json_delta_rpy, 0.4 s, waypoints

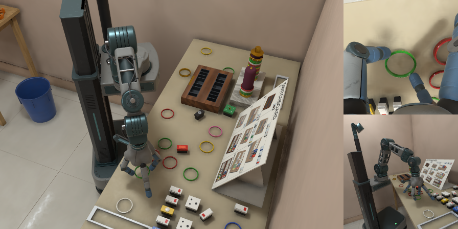R 53 -561 45, 0 0 -100, 99 17 0, 55, tips 0 -37 157, 114 0 147, 0 37 157, -114 0 147. Base. Camera 82 -1279 1134, 8 67 -74, 99 -12 0

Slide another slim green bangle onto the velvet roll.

{"arm": {"position": {"x": 64.1, "y": 47.0, "z": 51.2}, "rotation": {"roll": -0.2, "pitch": 0.0, "yaw": 2.3}, "grip": 0.25, "thumb": {"thumb_x": 0.0, "thumb_y": 1.5, "thumb_z": -0.8}, "index": {"index_x": -0.3, "index_y": 0.0, "index_z": 0.6}, "middle": {"middle_x": 0.0, "middle_y": -3.1, "middle_z": -0.6}, "ring": {"ring_x": 0.5, "ring_y": 0.0, "ring_z": -0.6}}}
